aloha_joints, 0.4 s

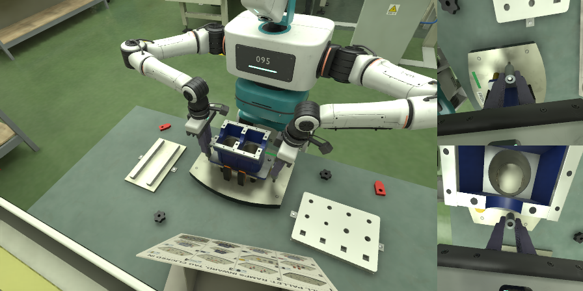R joints 97 36 -96 120 -85 85 -13, 366 -115 123, -1 0 -100, 100 10 0, 23. L joints 109 54 -110 131 -82 68 -11, 342 149 125, 2 -21 -98, 100 9 0, 23. Torso joints 348. Base. Camera 818 277 796, -53 -39 -75, -51 85 -8
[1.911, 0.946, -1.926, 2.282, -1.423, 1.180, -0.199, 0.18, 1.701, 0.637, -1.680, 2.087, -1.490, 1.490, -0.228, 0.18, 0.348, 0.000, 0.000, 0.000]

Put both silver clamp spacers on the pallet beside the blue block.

[1.871, 0.933, -1.993, 2.281, -1.510, 1.112, -0.183, 0.00, 1.647, 0.635, -1.722, 2.089, -1.567, 1.443, -0.219, 0.00, 0.347, 0.000, 0.000, 0.000]
